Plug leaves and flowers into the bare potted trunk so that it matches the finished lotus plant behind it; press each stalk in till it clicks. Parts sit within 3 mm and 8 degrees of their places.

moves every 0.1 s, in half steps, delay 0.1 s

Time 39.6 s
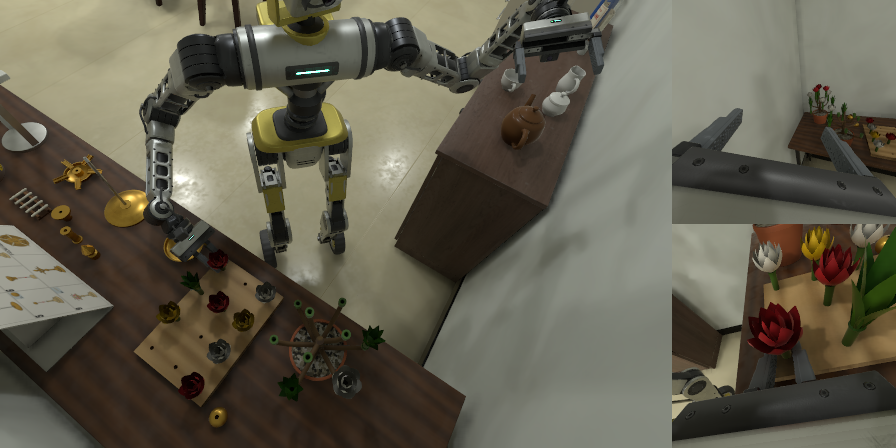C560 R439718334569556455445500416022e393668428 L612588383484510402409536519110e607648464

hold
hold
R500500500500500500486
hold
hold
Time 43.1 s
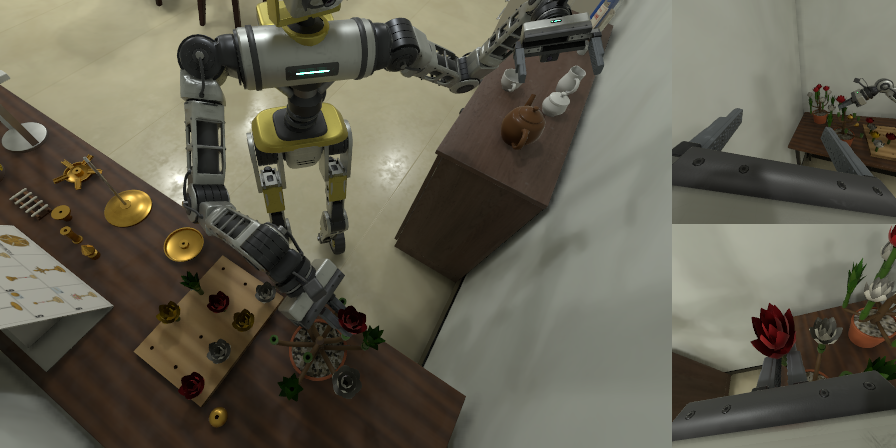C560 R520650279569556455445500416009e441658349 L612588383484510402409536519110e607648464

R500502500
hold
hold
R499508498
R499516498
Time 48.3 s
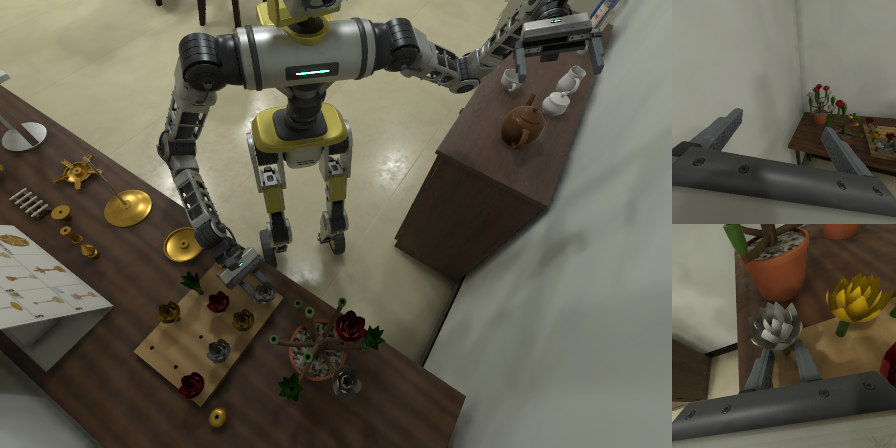C560 R472718313563556446435500424022e406680407 L612588383484510402409536519110e607648464

R504504495
hold
hold
R500500500500500500486
hold
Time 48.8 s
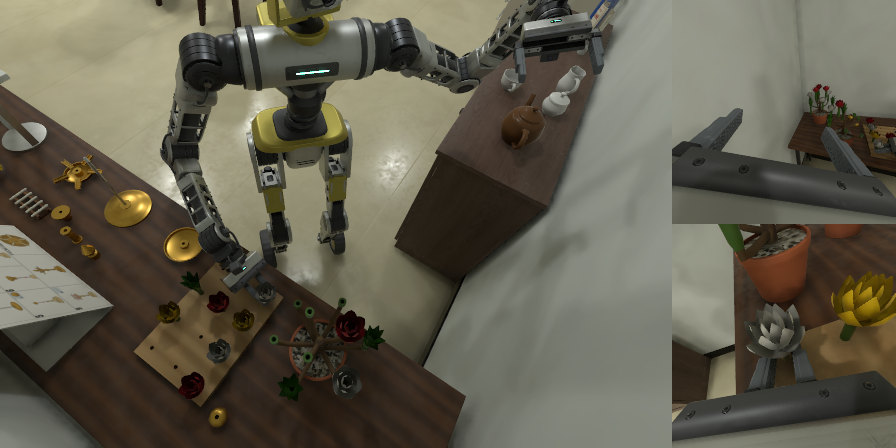C560 R473719312563556446435500424017e407680406 L612588383484510402409536519110e607648464

hold
hold
R500496500
R500476500500500500497
R501454502
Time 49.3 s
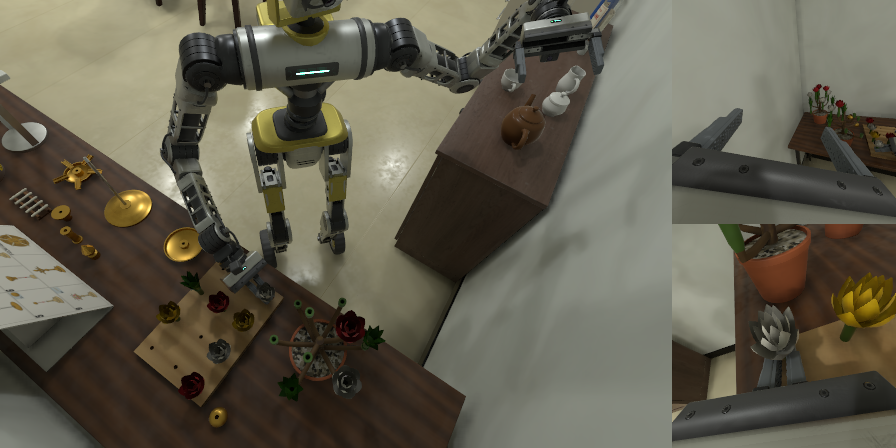C560 R473717312563556446435500424008e406680406 L612588383484510402409536519110e607648464

R510440501
R525434500500498500497
R545426498500496500505
R559420499500496500500
R566418496500494500500
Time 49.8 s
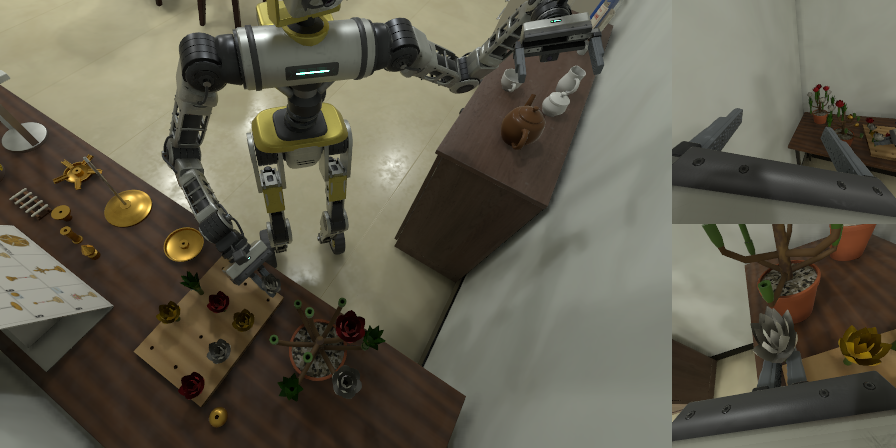C560 R482698312564556447436500423009e410682402 L612588383484510402409536519110e607648464

R568418490500494500500
R568422483499492498500
R571424479499494498500
R572428474500494500500e568494424
R574432468500494500500e572486424
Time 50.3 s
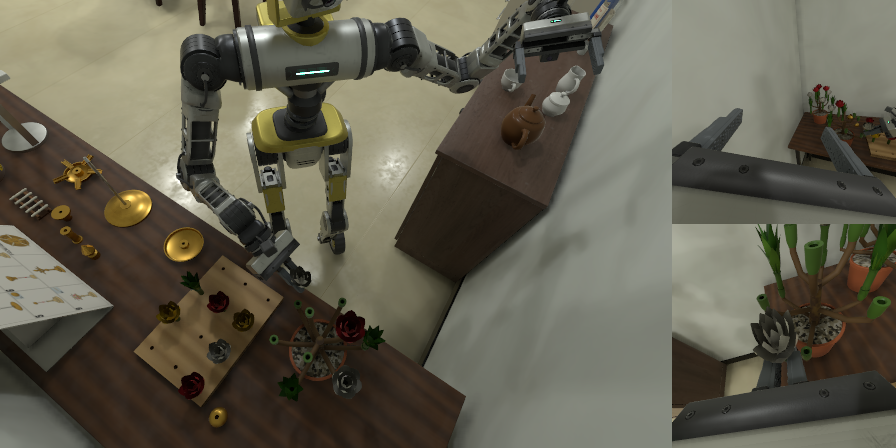C560 R501677308567556451441500419009e425682384 L611588383484510402409536518110e607648464

R569436469500494500500
R562444472500494500500
R554460477
R546478479499496498500
R533496486
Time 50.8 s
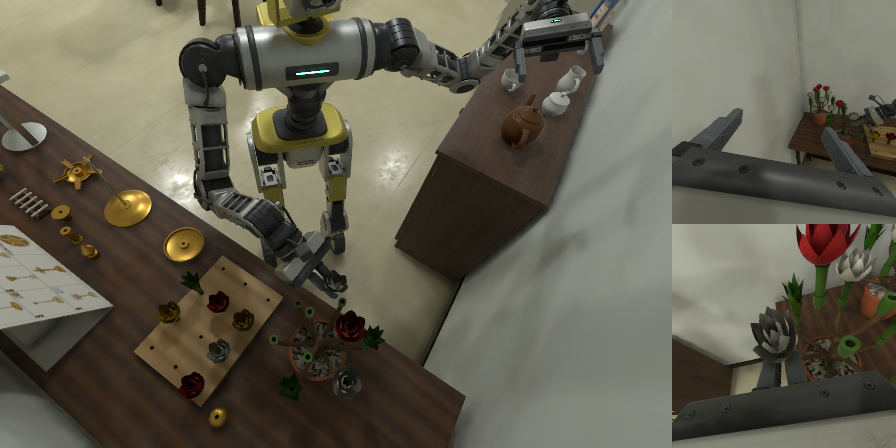C560 R517665301569556454445500417009e439676369 L612588383484510402409536518110e607648464

R522508490
R511508494500500500500
R504504498
hold
hold
R498508501
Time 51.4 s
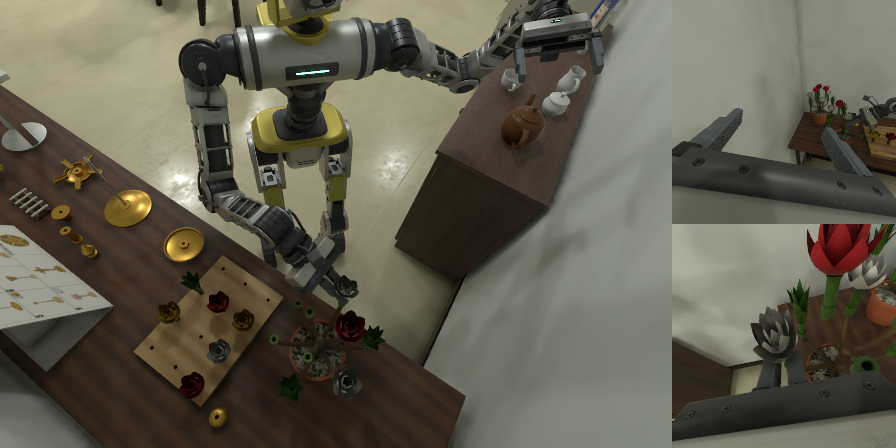C560 R520666299569556454445500416009e441676368 L612588383484510402409536519110e607648464

R498518501
R500524500
R500522500
R500522500
R500522500
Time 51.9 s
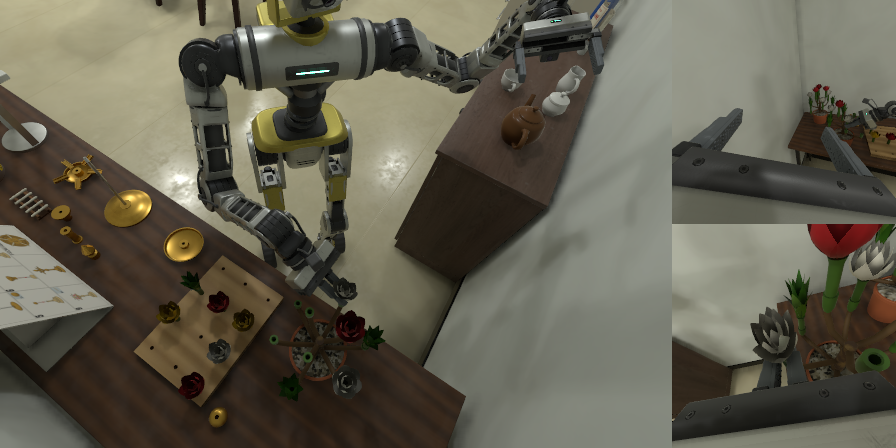C560 R520671299569556454445500416009e439677370 L612588383484510402409536519110e607648464

R500520500
R500524500
R500524500504500503504
R500524500504500503500
hold
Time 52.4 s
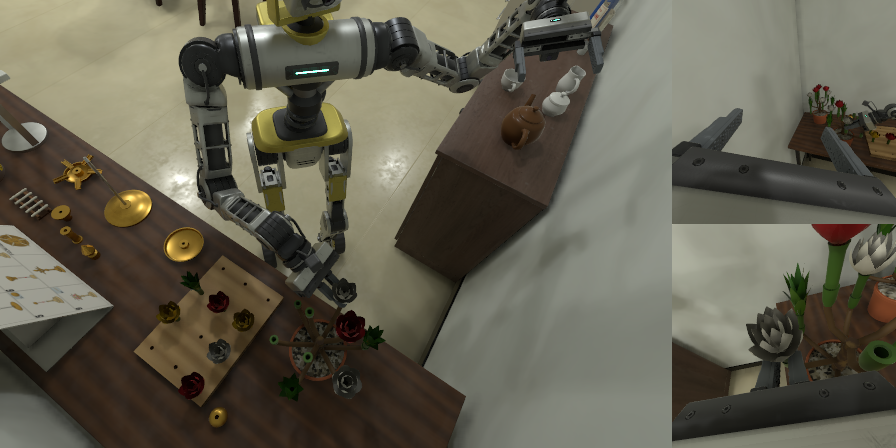C560 R520672299570554453445499417012e439678371 L611588383484510402409536518110e607648464

R500524500504500503490
hold
hold
R501512502503500501510
R501504502502500499517e507504505
R504488498
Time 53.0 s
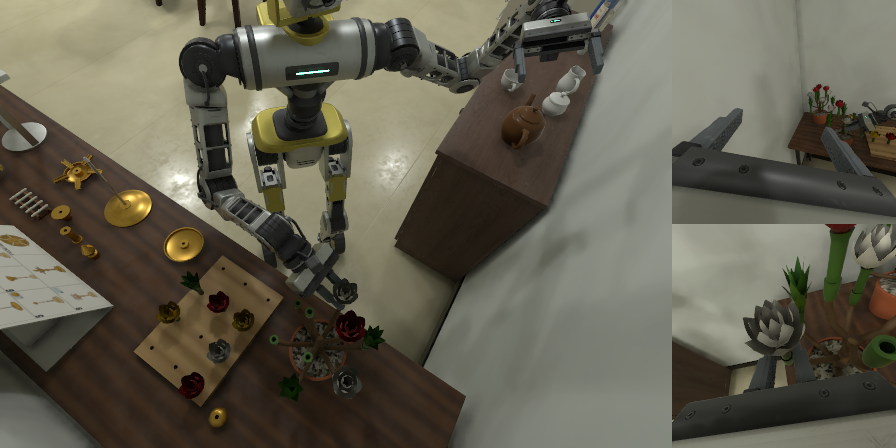C560 R520674299570554454445500417029e439678372 L612588383484510402409536519110e607648464

R496488502
R481484511
R466476521
R462474526
R462480523
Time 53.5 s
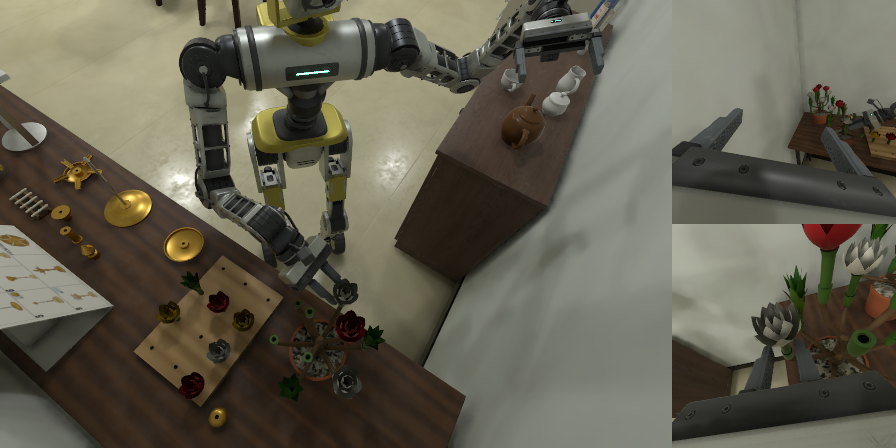C560 R514668303570554453445500417029e435679373 L611588383484510402409536519110e607648464

R457496526
R447512532501500502500
R433528537502500504500
R422540541
R416546542502498504500e427506575
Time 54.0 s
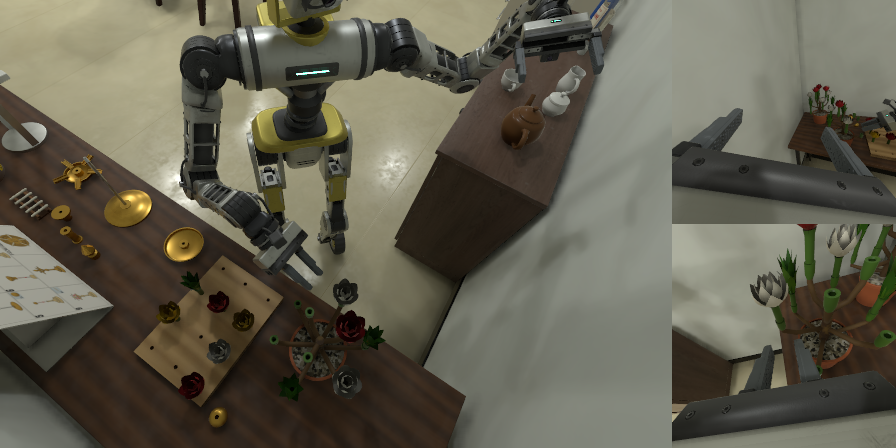C560 R498673312569555454445500417029e421681384 L612588383484510402409536519110e607648464

R412548539
R411548533502500504500
R410546531
R409546530502500504500
R409548530
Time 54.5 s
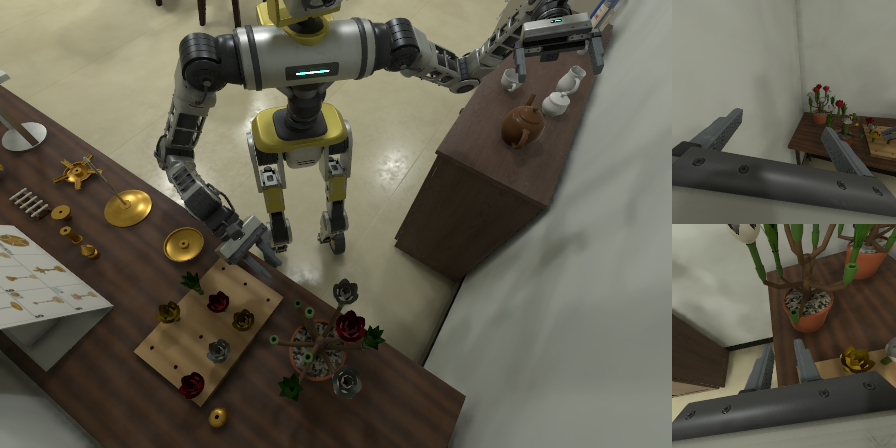C560 R474685321568558455445500416029e401677404 L612588383484510402409536519110e607648464

R409550530504500503500e451468573
R410550531e461468570
R410548531502500504500e467466564
R410548531e473466558
R408548528502500504500e482470551
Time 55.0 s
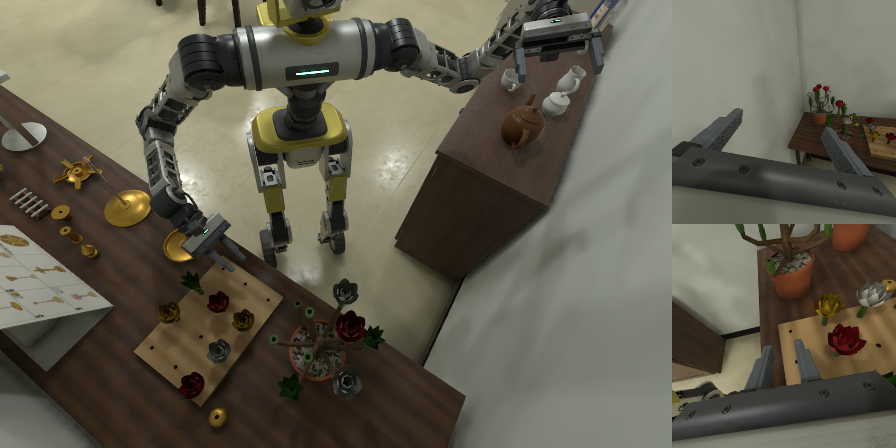C560 R449698330567560456445500416029e390668422 L612588383484510402409536519110e607648464

R406548524e488478541
R408546516e493484524
R413540504501500502500e493490508
R424530487e492496486
R439520472e492502468
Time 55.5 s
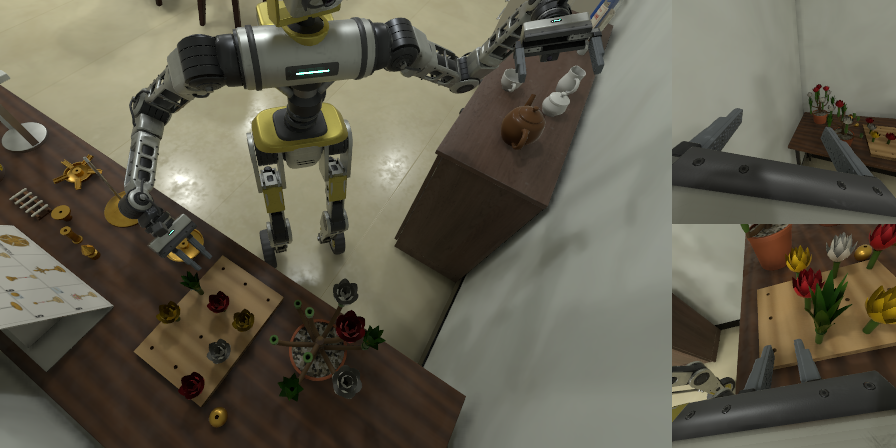C560 R426709332566561457445500417029e388664427 L612588383484510402409536519110e607648464

R459510459e492504456
R477506453e495506453
R495508462e498508460
R506512474
R507508484
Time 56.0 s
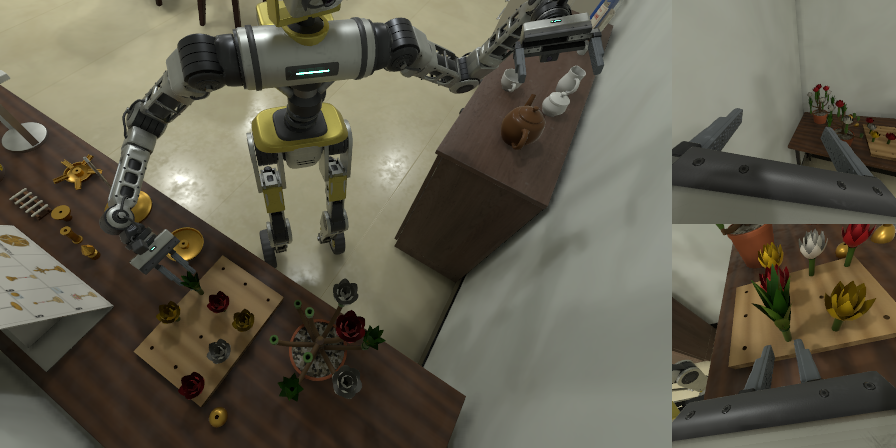C560 R420712322566562457445500416029e387666417 L612588383484510402409536519110e607648464

hold
hold
hold
R514512492
R527524483
R531528478
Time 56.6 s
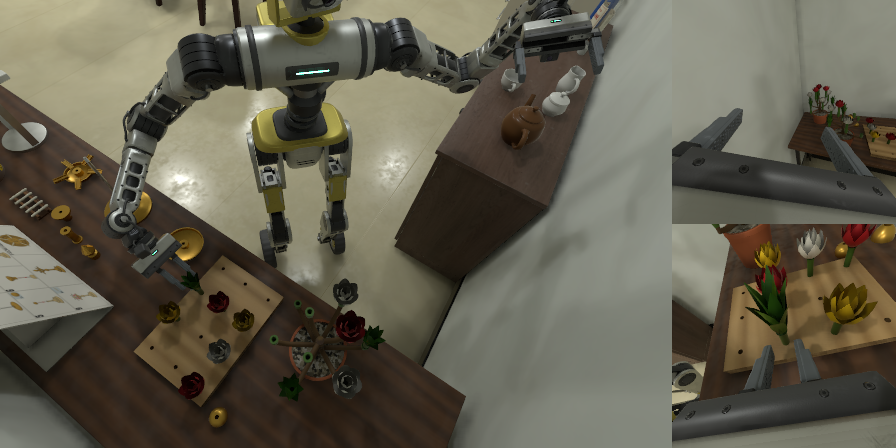C560 R423714320566562457445500416029e388668415 L612588383484510402409536519110e607648464

R529526482500500500493
R519520489
R512512493
hold
hold
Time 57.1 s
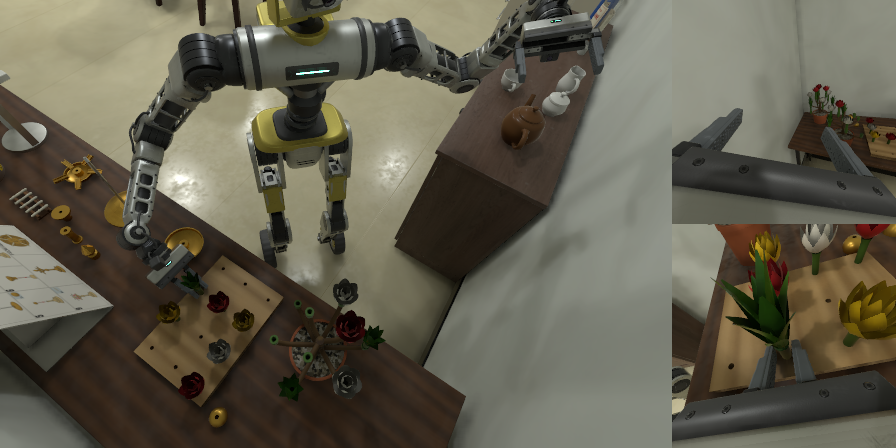C560 R428719317566562457445500416022e391670411 L612588383484510402409536519110e607648464

hold
R500500500500500500485
hold
R500500500
hold
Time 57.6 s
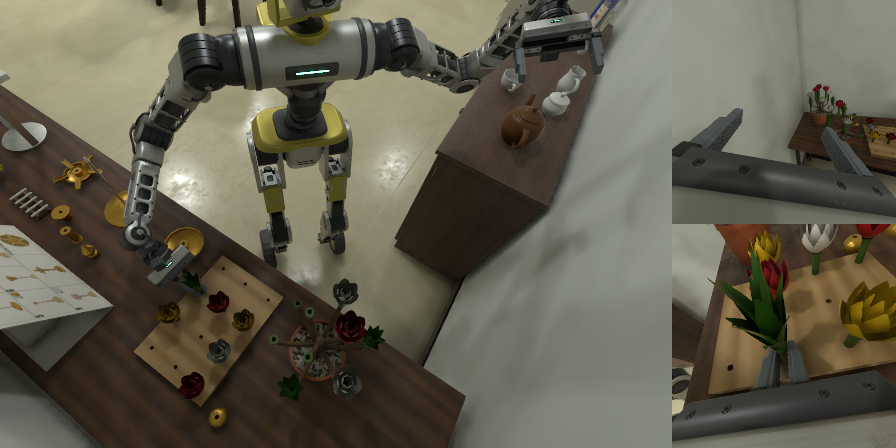C560 R428719317566562457445500416010e391670411 L612588383484510402409536519110e607648464

R500486500
R500462500
R511438503
R533426509
R558424509e489490506
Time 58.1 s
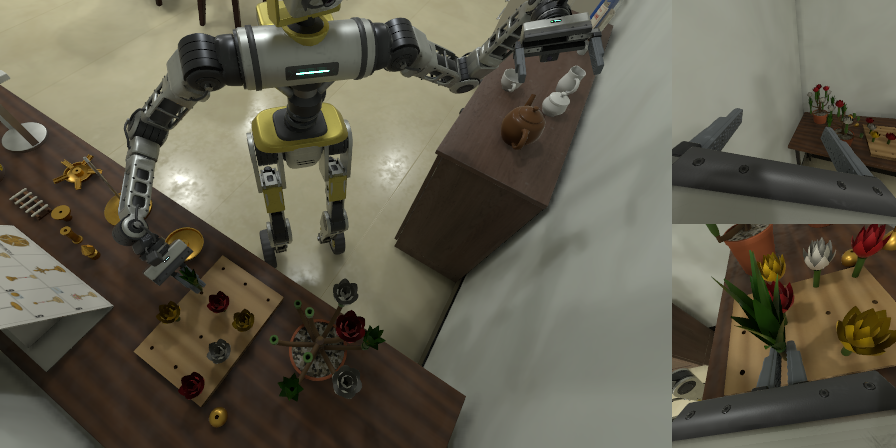C560 R431707317566562457445500416009e387667413 L611588383484510402409536519110e607648464

R576428506
R589436496
R596446484
R599456473
R599460468e539528430
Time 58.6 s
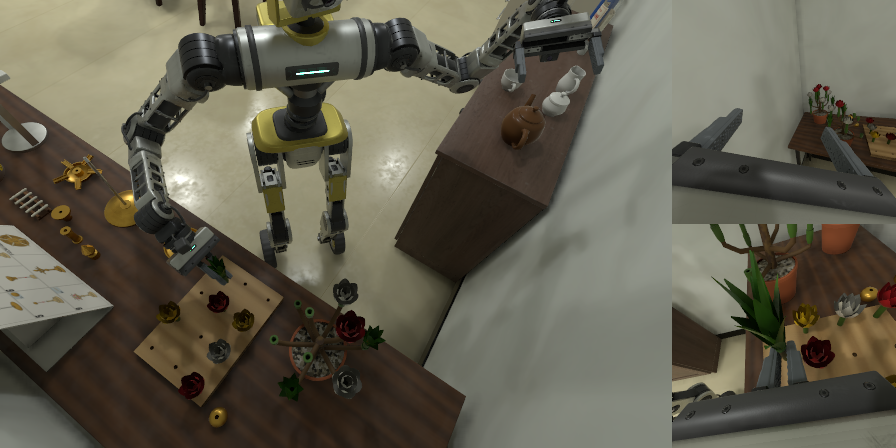C560 R455691315566562457445500416009e389668403 L612588383484510402409536518110e607648464

R598460467e553530425
R600460466e561526423
R598462467e565522423
R595464468e570516427
R585470472
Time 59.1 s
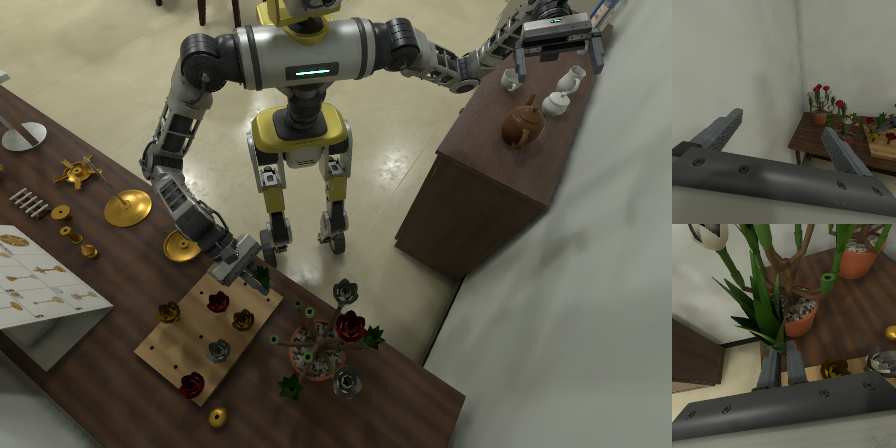C560 R482681306566562457445500416009e405675383 L612588383484510402409536519110e607648464

R569480476
R551494481
R536506487
R521510493
R508506498500500500497
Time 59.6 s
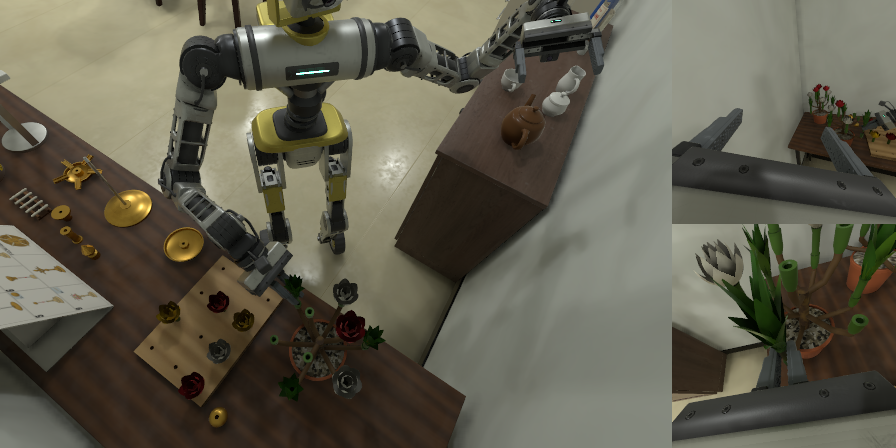C560 R495680302566562457445500416010e416676375 L612588383484510402409536519110e607648464

hold
hold
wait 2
R498508501
R498518501
R498524501
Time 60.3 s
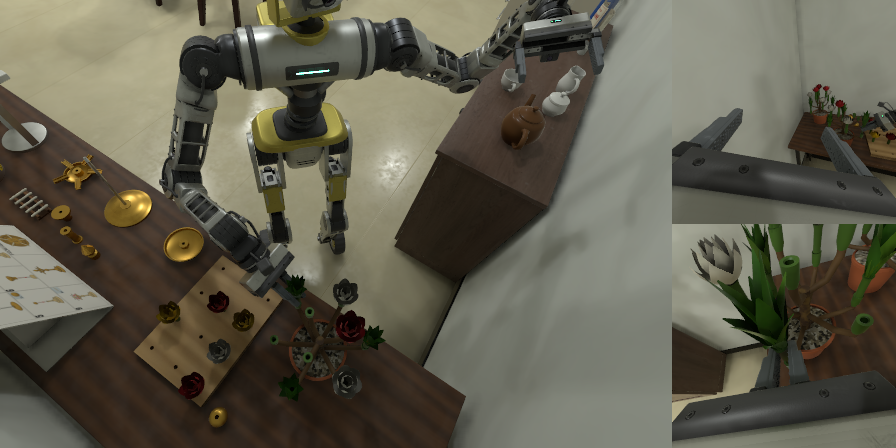C560 R494682302566562457445500416012e415676376 L612588383484510402409536519110e607648464

R500524500
R500522500
R500522500
R498522501
R498520501
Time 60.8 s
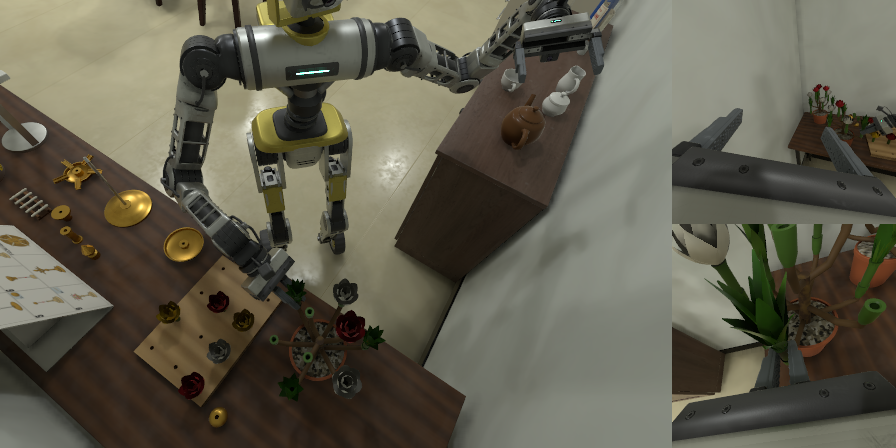C560 R495687301566561456445500416012e415677378 L612588383484510402409536519110e607648464

R498520501
hold
hold
R500510500503500501510
R501502502502500499517
R502490499
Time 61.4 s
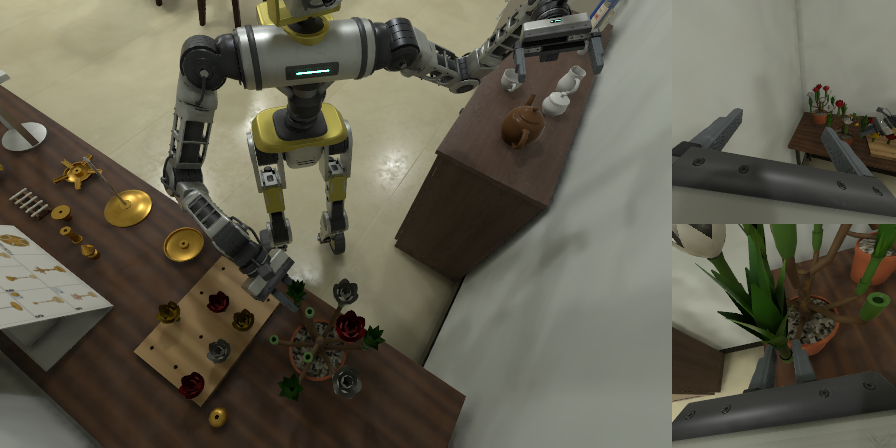C560 R495688301566561457445500416029e415677379 L612588383484510402409536519110e607648464

R496490502
R482482510
R468470520
R460468527
R457476526e467494523
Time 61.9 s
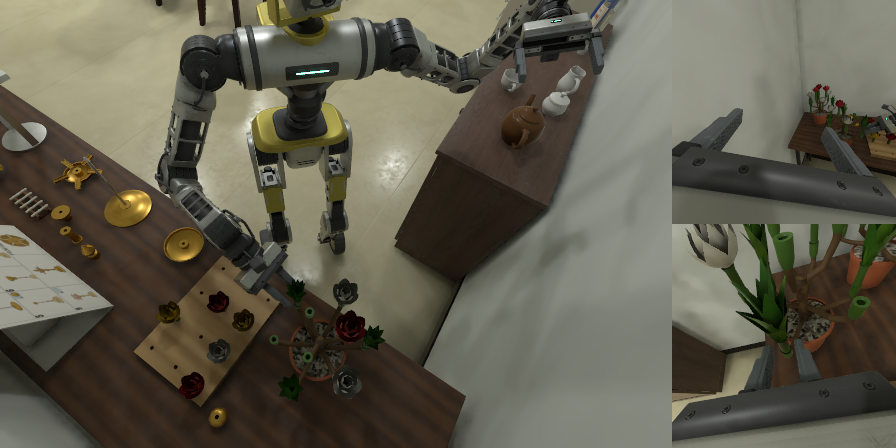C560 R489682305567561456445500416029e409676381 L612588383484510402409536519110e607648464

R448494526500502500500
R436512529
R422526529499504498500
R412532528497506499500
R406536529497506499500
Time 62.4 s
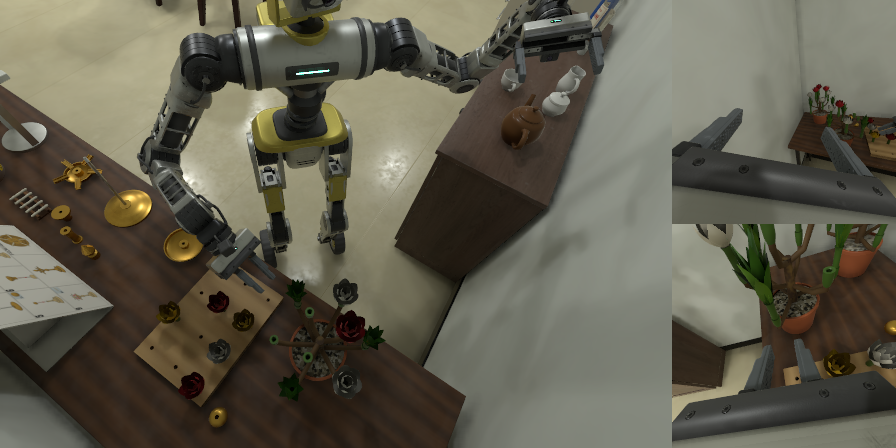C560 R470685313565560454442500418029e395672396 L611588383484510402409536519110e607648464

R406538529499506498500
R407540526499508498500e466474578
R408542523499508498500e476478573
R412550519499506498500e485484561
R418556509499506498500
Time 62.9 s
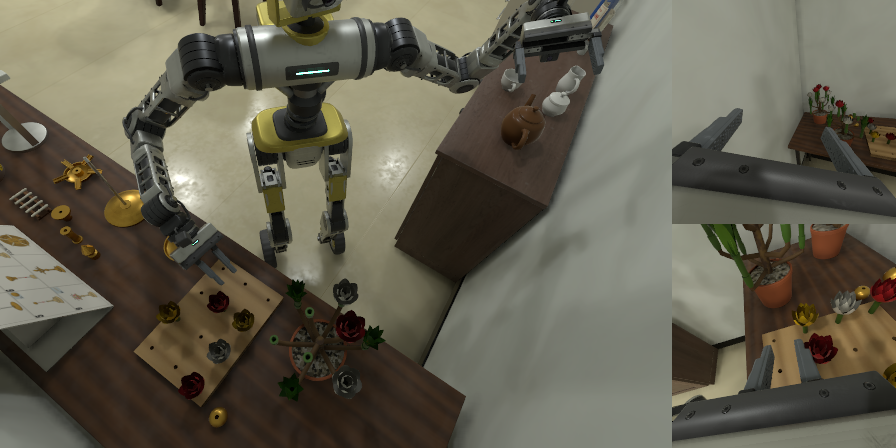C560 R445696319564558449438500422029e386665415 L612588383484510402409536519110e607648464

R434558495499506498500
R453554485499504498500
R480548472497502499500
R504540466
R515528469
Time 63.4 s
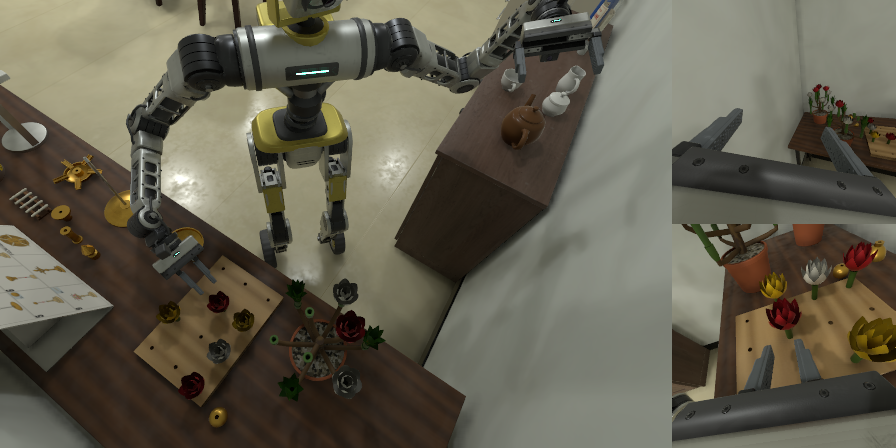C560 R435710314563556446435500424029e389668415 L612588383484510402409536519110e607648464

R517518477500502500500
R512510489
hold
hold
hold
R512512489
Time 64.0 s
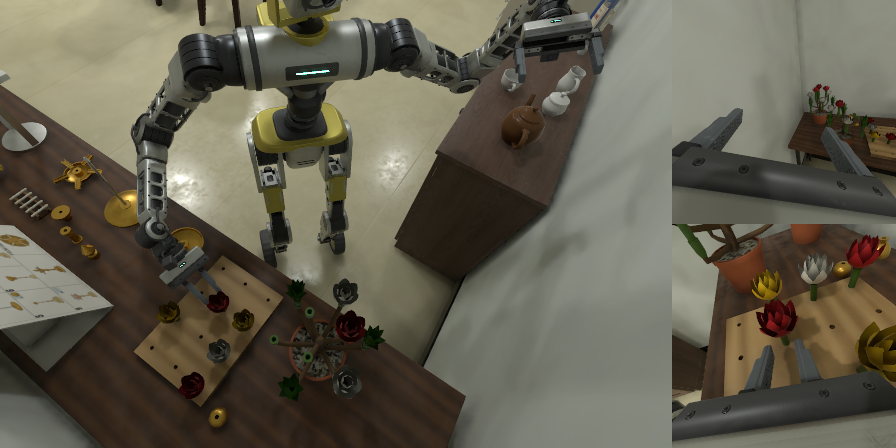C560 R438713311562556446434500425029e391670412 L612588383484510402409536519110e607648464

R525522479
R529526475
R526524477500500500493
R519518485
R511510491
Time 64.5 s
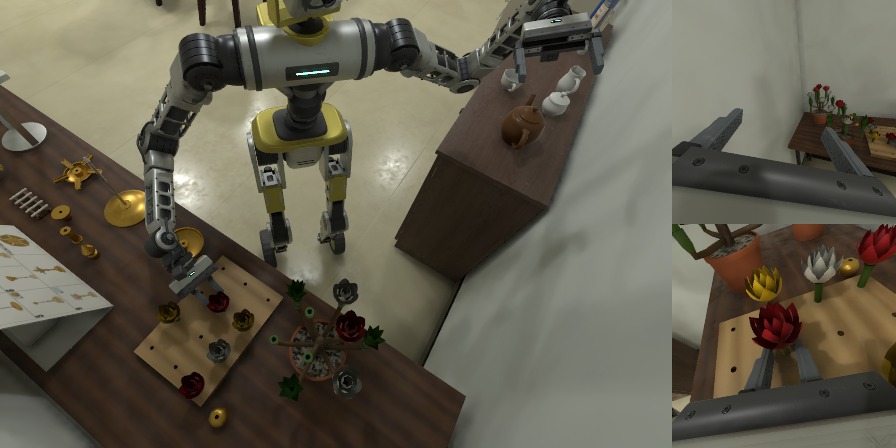C560 R444718306563556446434500424022e396674406 L612588383484510402409536519110e607648464

R504504495
hold
hold
R500500500500500500485
hold
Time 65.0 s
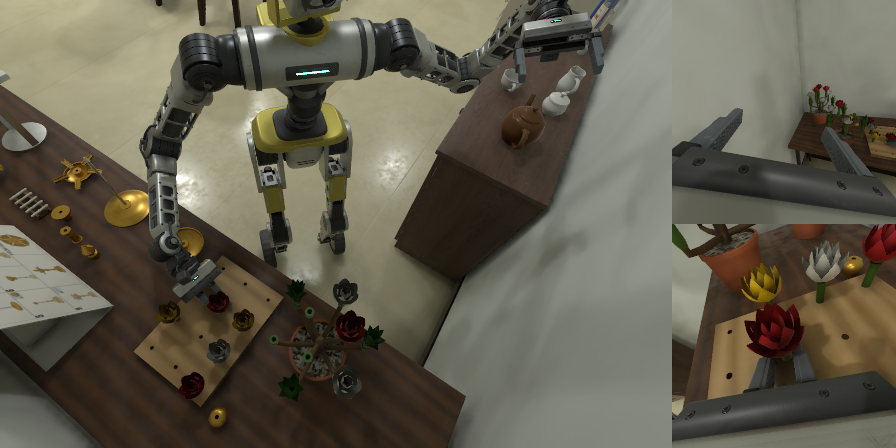C560 R445719305562556446434500425021e397675405 L612588383484510402409536519110e607648464

R501500502
hold
R500496500
R500476500
R502452499500500500497
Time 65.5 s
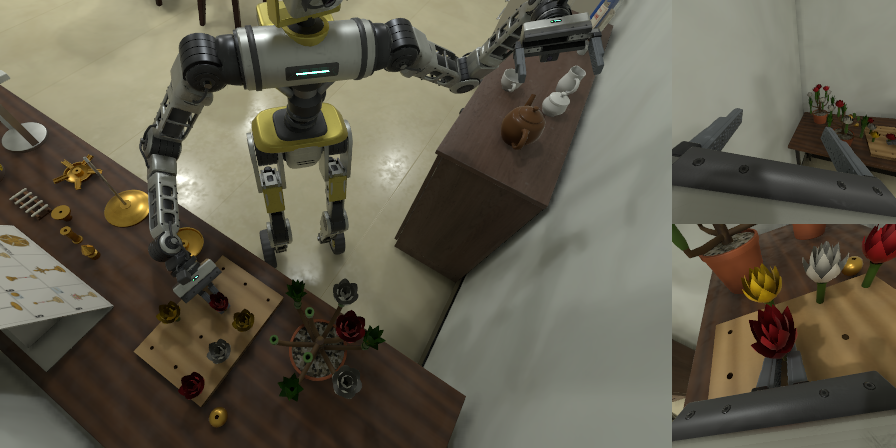C560 R445718305562556446434500425009e396674405 L612588383484510402409536519110e607648464

R511430499500498500504
R522420495500496500500e483486486
R536414487500494500500e494490472
R548412480500492500500
R556414469500492500500
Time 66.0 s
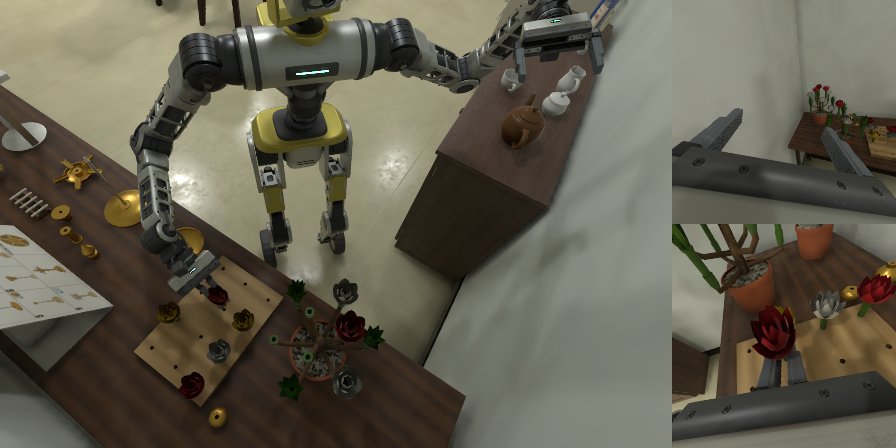C560 R452696303564556448438500422009e392670399 L612588383484510402409536518110e607648464

R559420463499490498500
R563424456499490498500
R564428455500492500500
R568430453500492500500
R568432453500490500500
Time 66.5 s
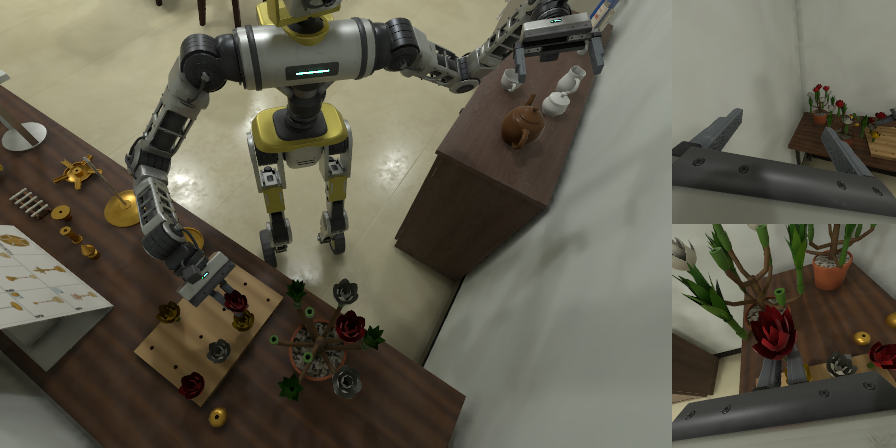C560 R468677293568556453444500417009e399668377 L612588383484510402409536518110e607648464

R568434453500490500500
R568432453500492500500e564478421
R568430453499492498500
R567432452499492498500
R564440454500492500500
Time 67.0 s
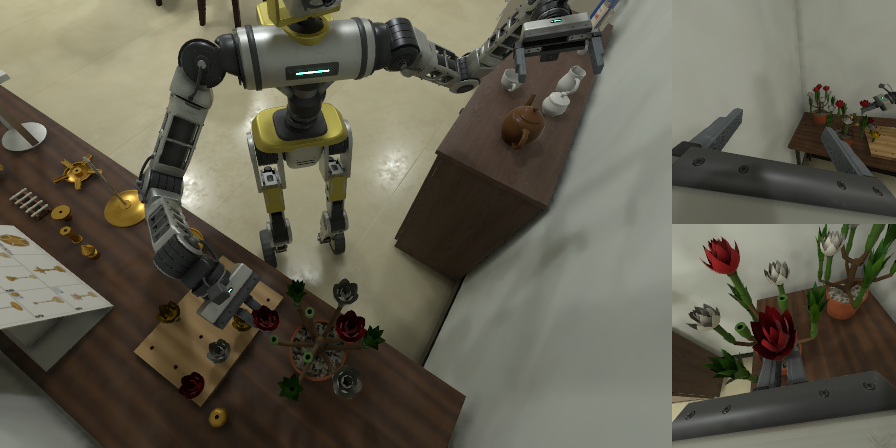C560 R486659280572556459451500413009e416660356 L612588383484510402409536518110e607648464

R559448458500492500500
R551462465500494500500
R541478471500496500500
R529496477
R521508484499498498500
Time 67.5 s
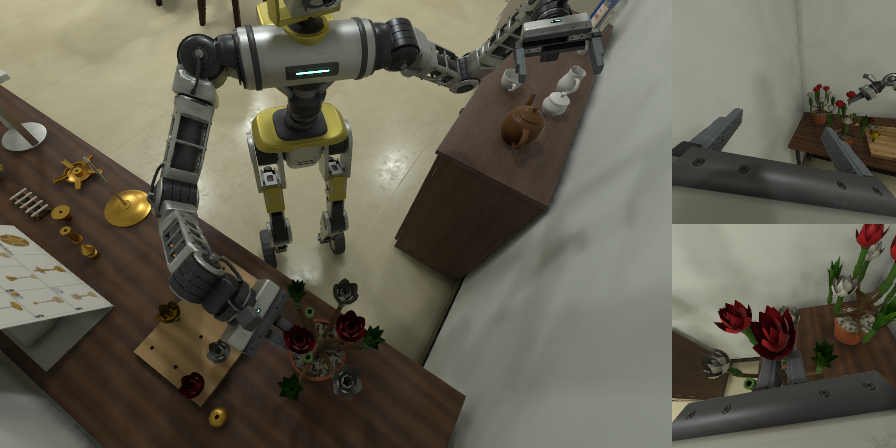C560 R500649270574556464456500410009e428651345 L612588383484510402409536518110e607648464

hold
R504502498
hold
hold
R500508500
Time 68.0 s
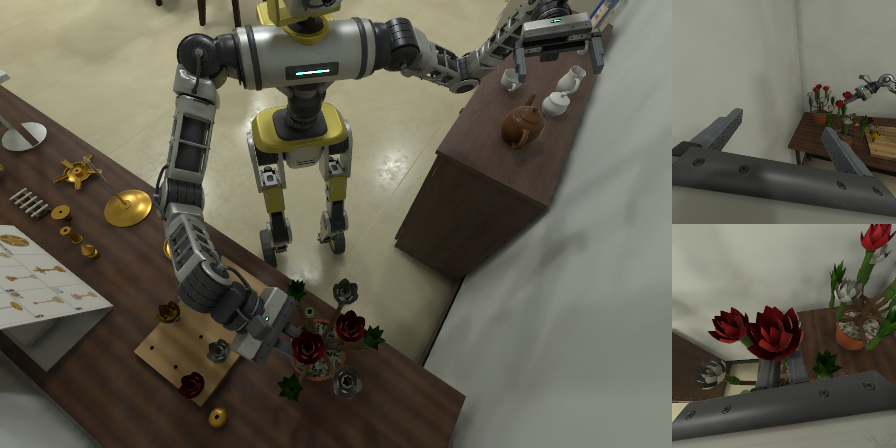C560 R502650269575556464457500410012e429651345 L612588383484510402409536519110e607648464

R497516499500500500490
R497522499
R500524500
R500524500
R501524502501500502500
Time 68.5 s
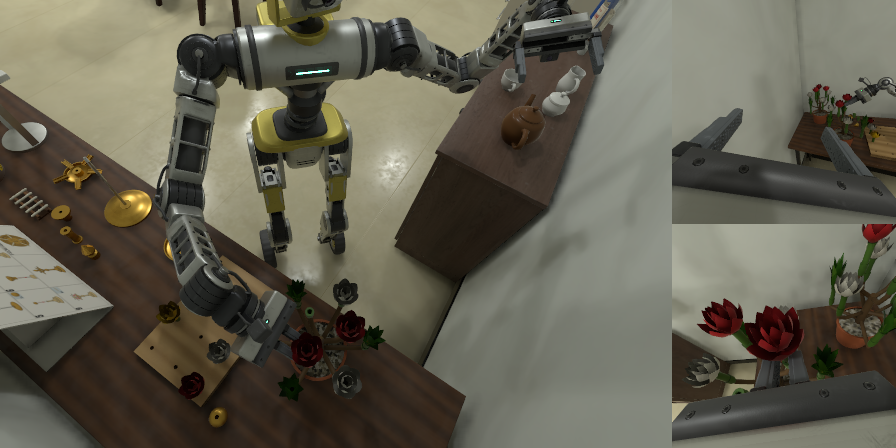C560 R502655268575556464456500410012e429653347 L611588383484510402409536519110e607648464

R503522501
R501520502
R501522502
hold
hold
R501512502503500501510
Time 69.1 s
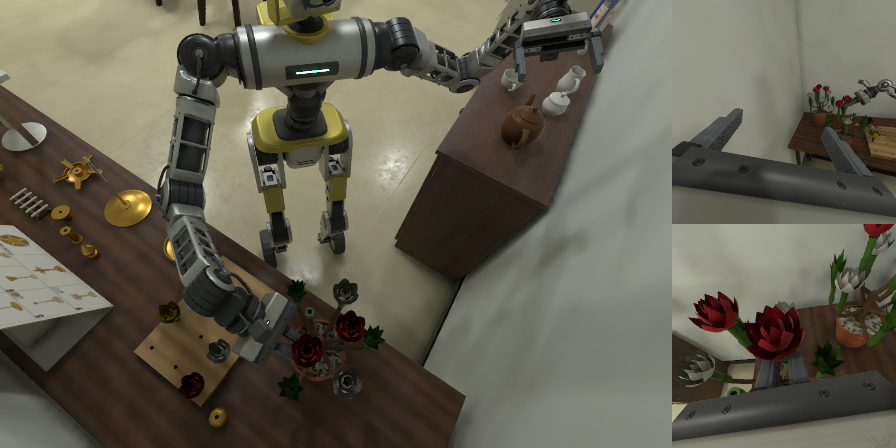C560 R502656268575555463456499410012e429654347 L611588383484510402409536518110e607648464

R501502502502500499517
R501500502
R498490501
R482482508
R463472516e476504506
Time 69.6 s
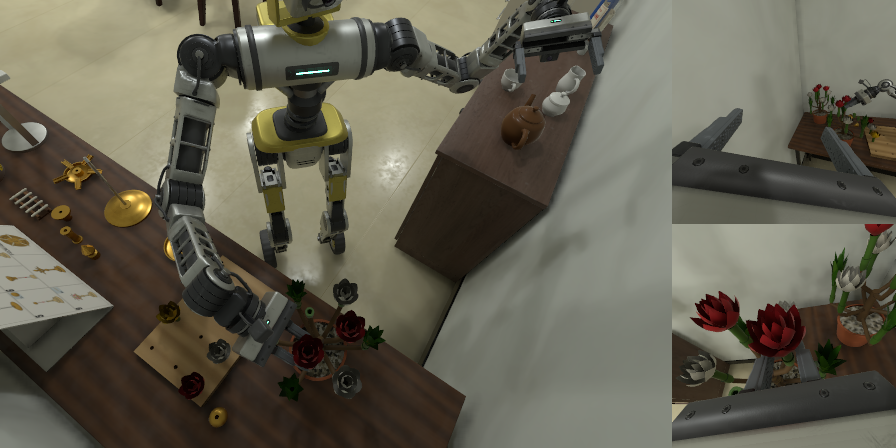C560 R500655269575555463456500410029e427654347 L612588383484510402409536519110e607648464

R458474519
R462482519
R459498516501502502500
R450516516501504502500
R435536515502506504500
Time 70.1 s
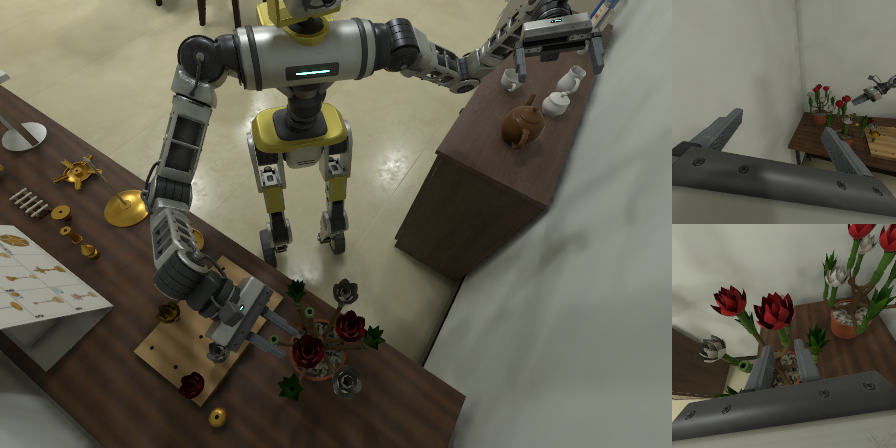C560 R488653274574556462455500411029e418656351 L612588383484510402409536519110e607648464

R425554514502508504500
R419564506502510504500
R415568499502512504500
R412568494502514504500e464518543
R413568491502514504500
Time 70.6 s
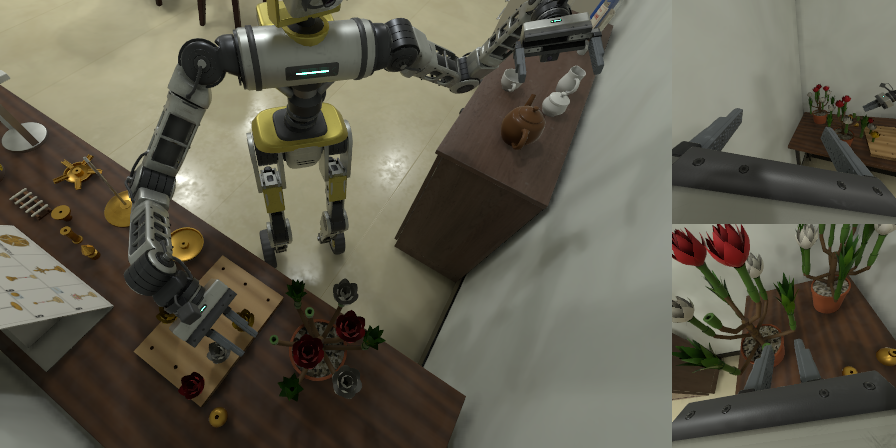C560 R466669275568559456446500416029e405661363 L612588383484510402409536519110e607648464

R413570491502514504500
R413570491503514505500
R416570492505514504500
R416570492504514503500
R415566494502514504500
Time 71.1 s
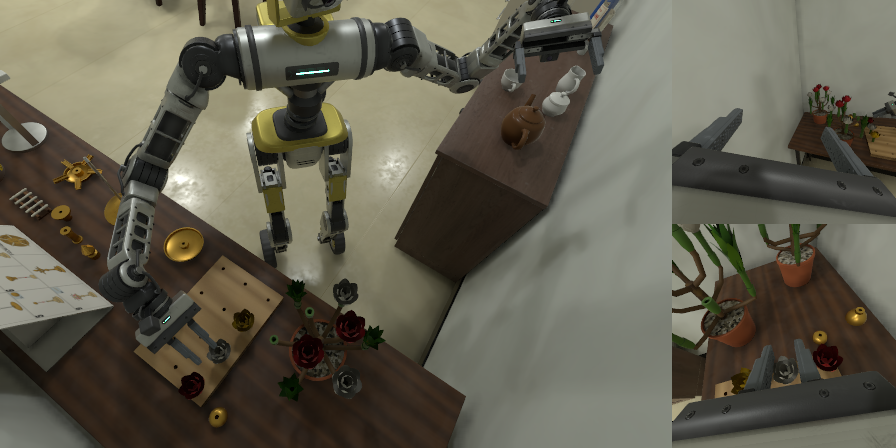C560 R443688273560562450435500424029e399663371 L612588383484510402409536519110e607648464

R417564495502514504500e493508520
R435564490501514502500e506512511
R462566485500512500500
R492562477499510498500
R511556474497508499500
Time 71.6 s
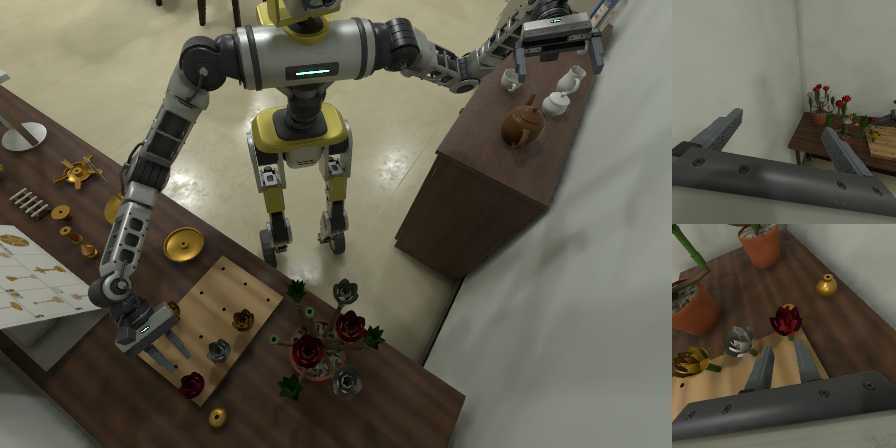C560 R429705269554563443427500431029e401666373 L611588383484510402409536519110e607648464

R519544476497506499500
R515528482
R509512491
R504504498
hold
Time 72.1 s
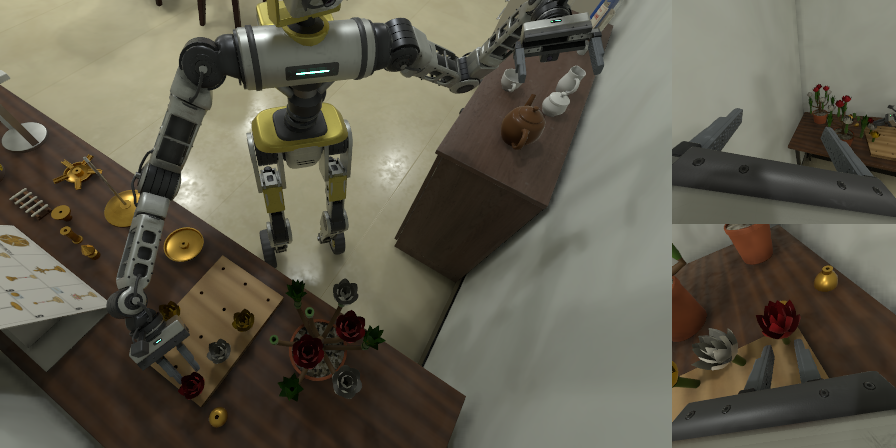C560 R432712266552562441425500433029e406667369 L612588383484510402409536519110e607648464

R500500500
R501502497
R511512487
R521524477
R524528473
R520524475500500500493
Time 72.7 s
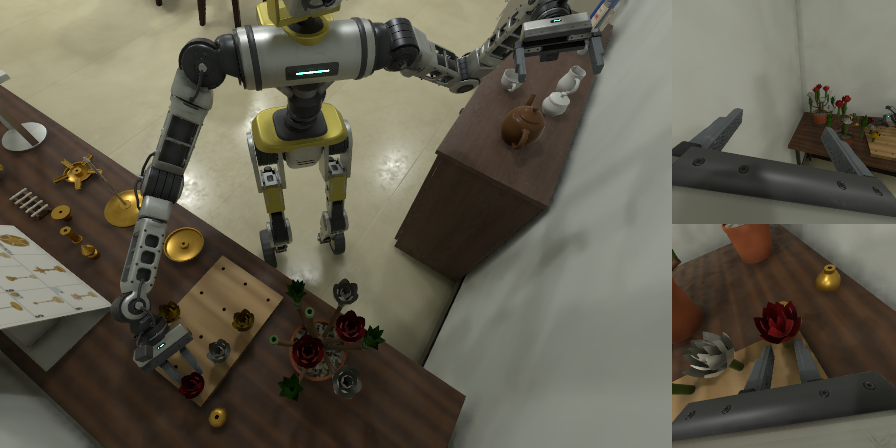C560 R435716262552562441425500433029e412666364 L612588383484510402409536519110e607648464

R516518484
R510512490
R504506495
hold
hold
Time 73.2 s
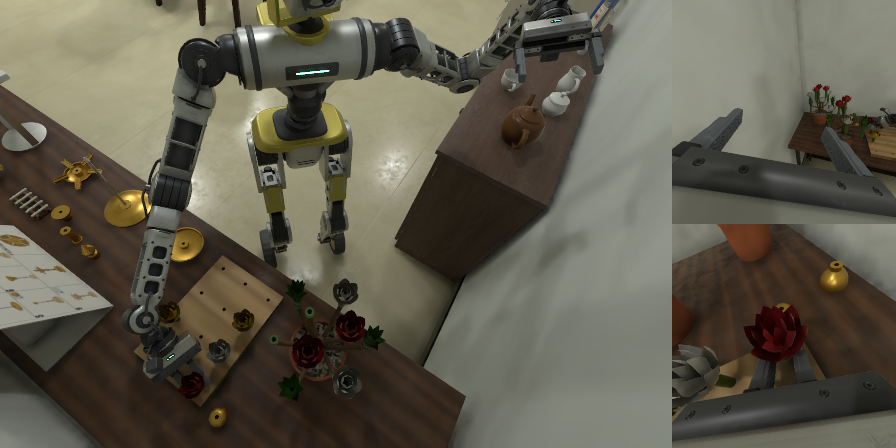C560 R438719259552562441425500433022e416665360 L612588383484510402409536519110e607648464

R500500500500500500485
hold
R501500502
hold
R501496502
